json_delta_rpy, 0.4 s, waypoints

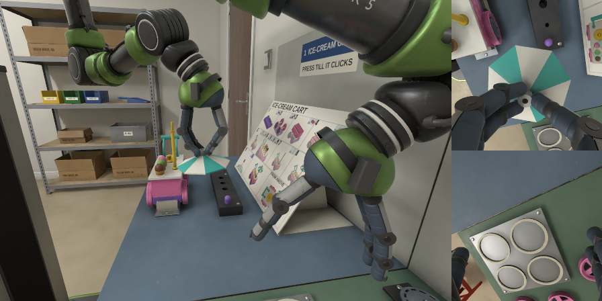R 552 -342 119, -17 5 -98, 93 -33 -18, 126, tips 0 -75 146, 12 74 147, -12 74 147. L 425 -110 189, 1 0 -100, 94 -35 1, 4, tips 0 13 145, 12 -8 146, -12 -10 147. Base. Camera 399 -541 313, 17 94 -29, 99 -17 1

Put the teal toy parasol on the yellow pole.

{"right": {"position": {"x": 0.3, "y": -0.2, "z": -0.2}, "rotation": {"roll": -0.1, "pitch": 0.0, "yaw": 0.0}}, "left": {"position": {"x": -54.8, "y": 76.7, "z": 100.0}, "rotation": {"roll": 0.2, "pitch": 0.6, "yaw": 5.5}, "grip": 0.00, "thumb": {"thumb_x": 0.0, "thumb_y": -7.4, "thumb_z": -2.7}, "index": {"index_x": 0.0, "index_y": 4.5, "index_z": -1.9}, "middle": {"middle_x": 0.0, "middle_y": 6.9, "middle_z": -2.9}}, "base": {"forward": 0.0, "left": -0.2, "turn_left": 0.0}}
